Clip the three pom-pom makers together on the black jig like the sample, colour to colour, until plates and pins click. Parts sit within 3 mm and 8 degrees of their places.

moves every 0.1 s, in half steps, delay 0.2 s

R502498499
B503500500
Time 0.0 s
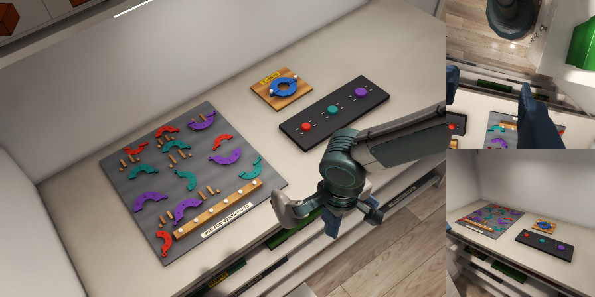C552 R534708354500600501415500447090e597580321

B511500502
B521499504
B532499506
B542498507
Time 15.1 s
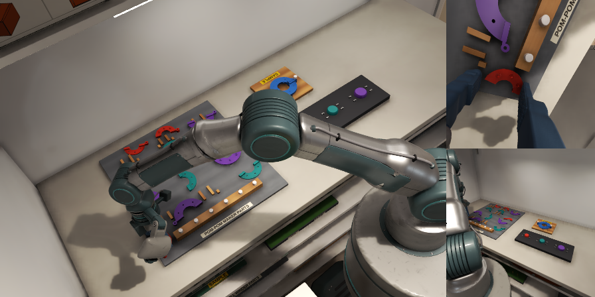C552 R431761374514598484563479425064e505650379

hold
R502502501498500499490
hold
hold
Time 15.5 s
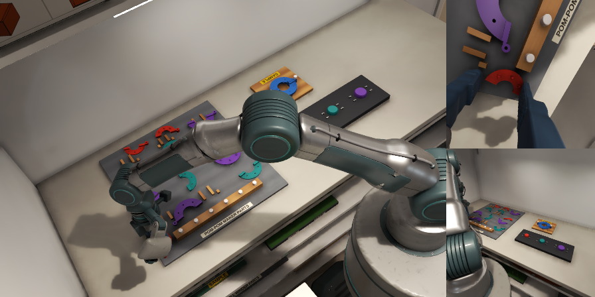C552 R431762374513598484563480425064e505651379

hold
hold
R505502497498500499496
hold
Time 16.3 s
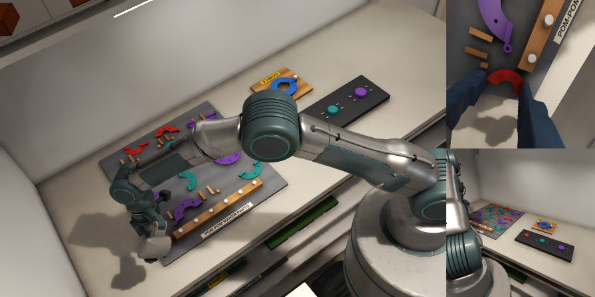C552 R431762374513598484563480425057e505651379

R504458516500494500500
R503464540500484500500
R503476568500472500500
R503490597500460500500
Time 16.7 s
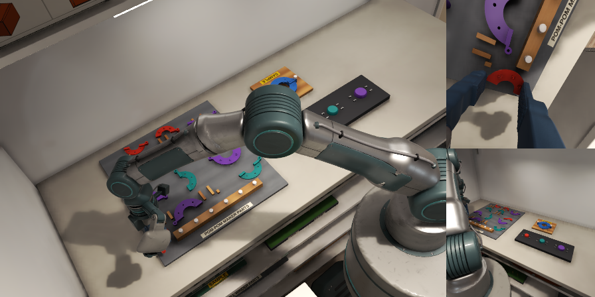C552 R431755376513598484566479427057e507648379

R501494617502452501500
R502496630502448501500
R502498628502448501500
R502500620501452502500
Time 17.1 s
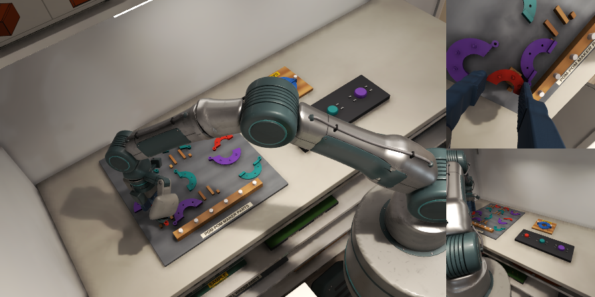C552 R431753397518598489584479450057e506651388

R501504602501460502500
R502510571502472501500
R502518542502482501500
R503520518502490501500
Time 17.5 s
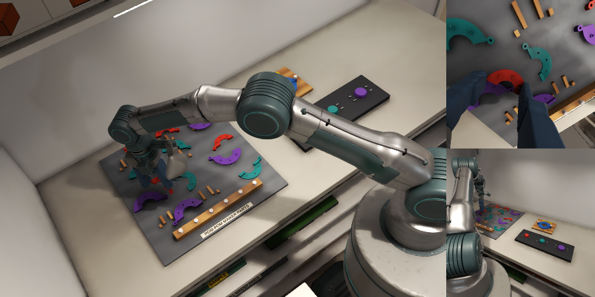C552 R431754421519598494596480480057e504657398

R503516505
R502514499
R502512499
R502510499
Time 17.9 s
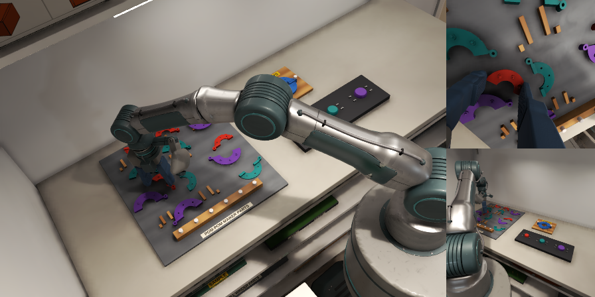C552 R431759425520598496597480486057e503661401

R502508499
R502506499
R502502499
hold
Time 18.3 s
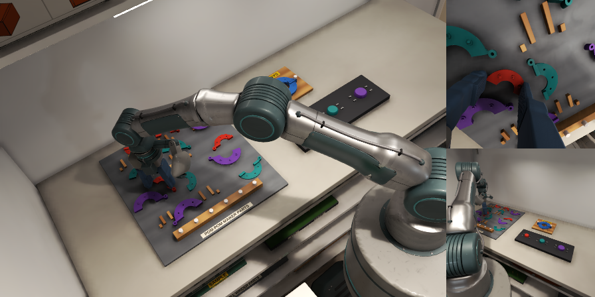C552 R431761425520598496597480485057e502663401

hold
R504500499500500500510
R504500499500500500503
R504494499
R502484499
R502472501500504500500
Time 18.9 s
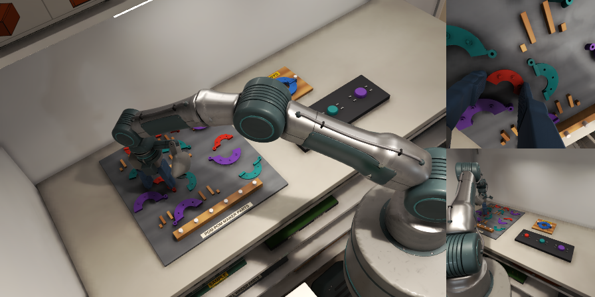C552 R431761425520598497597480485062e502663401

R502462501499508502500
R504464501500520500500
R502476501500536500500
R500488500500556500500
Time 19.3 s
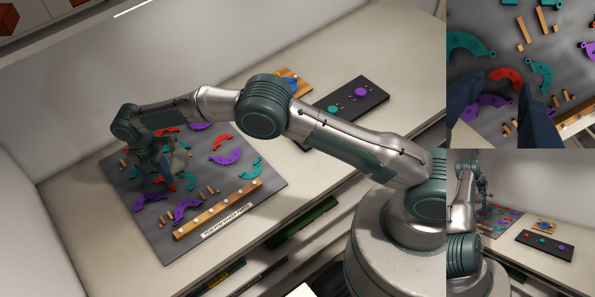C552 R431756425519598496596480481060e503661401

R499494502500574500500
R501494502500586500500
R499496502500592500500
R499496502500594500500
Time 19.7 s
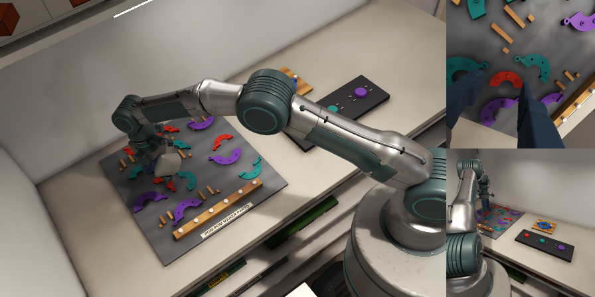C552 R430754425516598488579480441060e505660403

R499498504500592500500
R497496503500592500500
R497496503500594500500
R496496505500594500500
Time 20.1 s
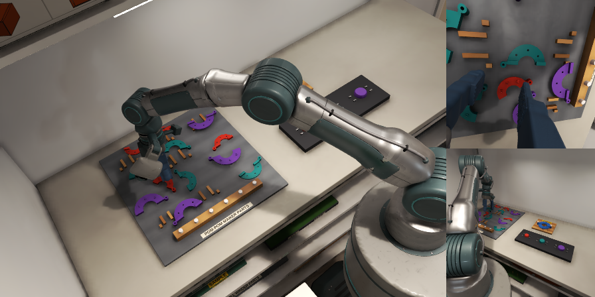C552 R429754426505598481525480405060e508655406

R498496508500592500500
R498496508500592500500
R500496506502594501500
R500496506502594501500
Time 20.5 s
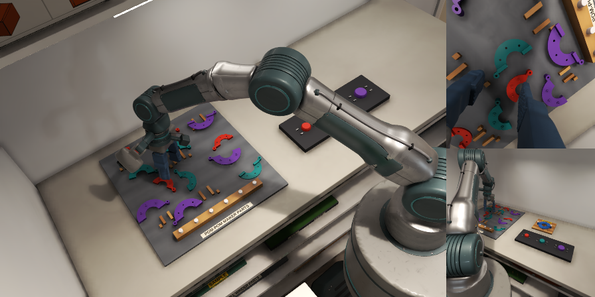C552 R428754427492598482459480411060e512649406

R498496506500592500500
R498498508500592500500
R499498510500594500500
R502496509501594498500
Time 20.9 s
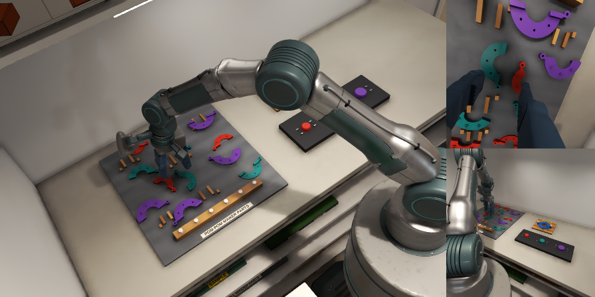C552 R427754429482598491412480456060e515643404

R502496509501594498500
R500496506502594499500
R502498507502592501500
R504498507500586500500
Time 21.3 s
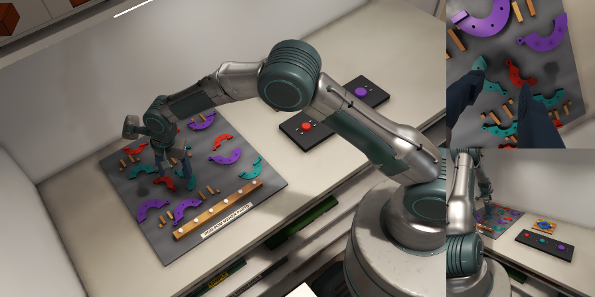C552 R427754431481598504404481522060e516641401

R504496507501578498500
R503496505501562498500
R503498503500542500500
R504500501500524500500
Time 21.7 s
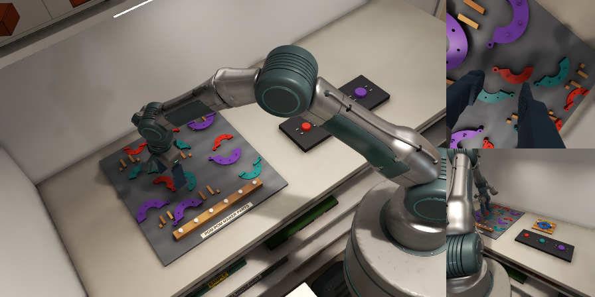C552 R427754432487598514433481572060e514642398

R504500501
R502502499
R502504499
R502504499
